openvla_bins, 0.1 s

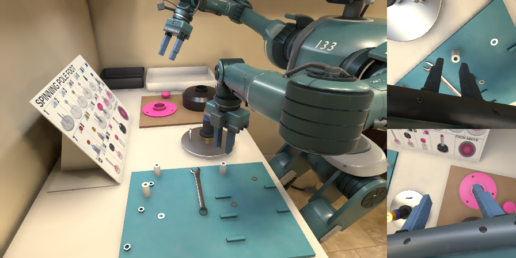R -97 -272 858, -42 88 20, -56 -43 71, 71. L 83 46 655, -2 86 51, 69 38 -61, 28. Base. Camera 477, 0 -86 -52

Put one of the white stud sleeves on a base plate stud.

128 128 128 128 128 128 165 128 135 131 128 126 127 65 128 128 128
